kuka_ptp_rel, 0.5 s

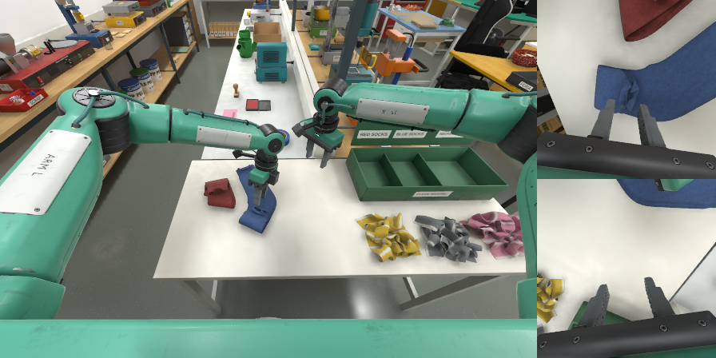R joints 96 35 -101 95 -86 82 -70, 619 -156 175, 0 0 -100, 77 64 0, 50. L joints 93 12 -113 86 107 -81 -48, 537 27 75, -28 15 -95, 85 -42 -31, 32. Torso joints 693. Base. Head 0 49. Camera 135 -1 631, 66 0 -75, 0 -100 0

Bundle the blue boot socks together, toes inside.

L: PTP_REL {A1 2.68, A2 7.79, A3 -1.55, A4 17.95, A5 -11.23, A6 9.48, A7 11.86}
L: GRIP(36.2)
